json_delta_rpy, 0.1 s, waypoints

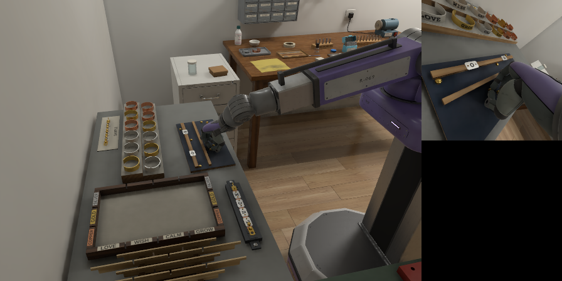R 678 -62 6, 0 0 -100, 58 -81 0, 0, tips 17 38 105, 19 55 103, 6 36 86, -9 32 78, -18 32 70. Base. Camera 808 822 652, -12 -82 -56, -99 15 -1

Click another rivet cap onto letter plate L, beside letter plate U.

{"arm": {"position": {"x": -0.2, "y": -0.4, "z": 0.1}, "rotation": {"roll": 0.0, "pitch": 0.0, "yaw": 0.2}, "thumb": {"thumb_x": 1.1, "thumb_y": 2.0, "thumb_z": -2.2}, "index": {"index_x": 1.0, "index_y": -2.1, "index_z": -2.2}, "middle": {"middle_x": 0.0, "middle_y": -2.0, "middle_z": -4.1}, "ring": {"ring_x": 0.0, "ring_y": -1.0, "ring_z": -4.0}, "little": {"little_x": 1.1, "little_y": -1.0, "little_z": -4.2}}, "base": {"forward": 0.6, "left": 0.6, "turn_left": 0.0}}
